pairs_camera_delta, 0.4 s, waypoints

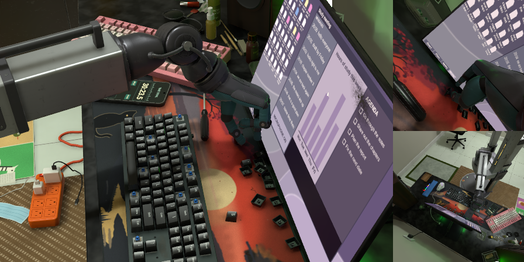R 97 9 1105, 12 90 42, 97 -19 15, 2, tips 15 32 122, 16 63 122, 6 36 87, -9 31 79, -18 32 70. Camera 739, -4 -77 -63

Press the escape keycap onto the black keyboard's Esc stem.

position x=-6 y=-9 z=+4 rotation rx=+3.0 ry=-0.8 rz=+0.8 grip=+8 thumb thumb_x=+0 thumb_y=-5 thumb_z=+0 index index_x=-1 index_y=+5 index_z=+0 middle middle_x=+0 middle_y=+1 middle_z=+0 ring ring_x=+0 ring_y=+0 ring_z=-1 little little_x=+0 little_y=+0 little_z=+1
